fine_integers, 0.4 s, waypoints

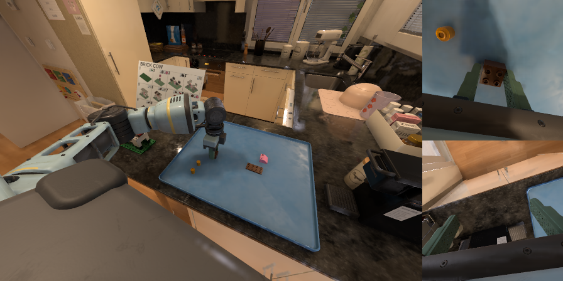R 289 -286 1168, 0 0 -100, 0 100 0, 110. L 510 233 933, 1 0 -100, 99 16 1, 37. Base. Head 30 43. Camera 150 41 1385, 64 36 -68, 49 -87 0
28884,-28567,116822,5,31400,1,11000,50970,23257,93292,20288,23937,73,3666,0,0,0,5177,7499

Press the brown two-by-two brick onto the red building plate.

28886,-28564,116815,5,31402,0,11000,50975,23258,93900,20301,23928,60,2059,-4,6,1,5173,7499
